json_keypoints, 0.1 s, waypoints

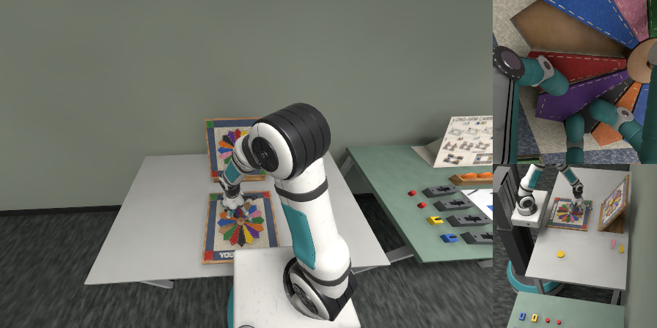R 397 219 27, 0 -3 -100, -49 87 -3, 29, tips 0 -23 133, 104 -33 137, 13 17 133, -14 19 133, -104 -34 137. Base. Camera 20 184 797, 66 -4 -75, -5 -100 0
{"arm": {"points": [396.5, 222.6, 146.8, 408.7, 197.5, 27.5, 384.5, 240.6, 26.2], "thumb": [0.0, -22.9, 133.2], "index": [103.6, -33.3, 137.3], "middle": [12.7, 17.4, 132.7], "ring": [-13.8, 19.3, 132.7], "little": [-103.8, -33.8, 136.7]}, "base": [0.0, 0.0, 0.000]}

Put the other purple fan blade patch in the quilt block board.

{"arm": {"points": [396.5, 222.4, 145.5, 409.5, 196.1, 26.2, 383.9, 241.6, 24.9], "thumb": [0.0, -24.9, 133.4], "index": [103.6, -33.3, 138.3], "middle": [12.7, 18.4, 132.7], "ring": [-14.9, 20.3, 132.9], "little": [-103.4, -33.8, 136.3]}, "base": [0.0, 0.1, 0.000]}
